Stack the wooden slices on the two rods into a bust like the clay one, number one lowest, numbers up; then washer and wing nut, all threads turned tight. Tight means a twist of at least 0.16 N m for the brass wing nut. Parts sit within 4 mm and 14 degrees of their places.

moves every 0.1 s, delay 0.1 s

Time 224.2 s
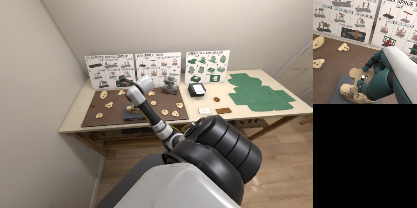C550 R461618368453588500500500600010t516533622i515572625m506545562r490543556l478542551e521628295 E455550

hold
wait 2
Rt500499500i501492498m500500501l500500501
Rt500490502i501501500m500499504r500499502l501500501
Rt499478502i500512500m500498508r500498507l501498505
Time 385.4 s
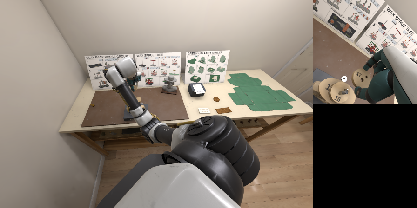C550 R463608377500600500491500600025t514519625i515573625m506545563r489543556l478542551e496616306 E455550

R497499490
R494500480500501500500
R492503475t502513498i501488498
R494505479
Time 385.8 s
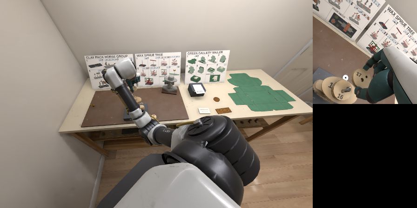C550 R462609372500600500492500600025t514519625i515573625m506545563r489543556l478542551e492618299 E455550

R496505487
R499504495
R501503499
R501502500
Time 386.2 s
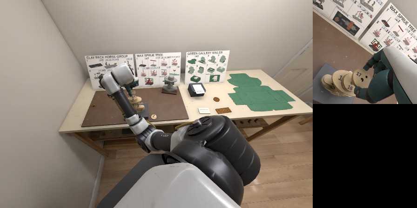C550 R461611369500600500492500600025t515519625i514574625m506545563r489543556l478542551e491619297 E455550

R500502499
R499502498
hold
hold
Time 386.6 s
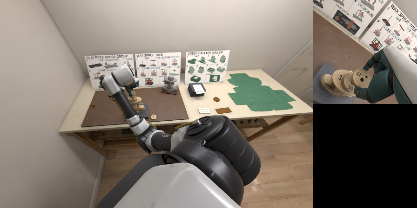C550 R461613369500600500492500600025t515519625i514574625m506545563r489543556l478542551e492619296 E455550

hold
R500503498
R500507498500499500500
R500510498500498500500
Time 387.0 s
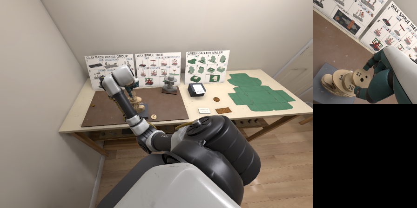C550 R461614369500600500492500600025t515519625i514574625m506545563r489543556l478542551e493620295 E455550

R500509499500497500500
R500507499500498501500
R501504499500499502500
R501504498500500503500
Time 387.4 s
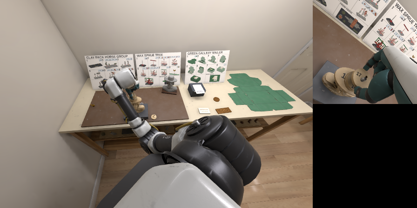C550 R461618369499600499489501599025t515519625i514574625m506545563r489543556l478542551e496622294 E455550

R500504498500500503500
R500503498500500502500t500513498i502488498
hold
hold
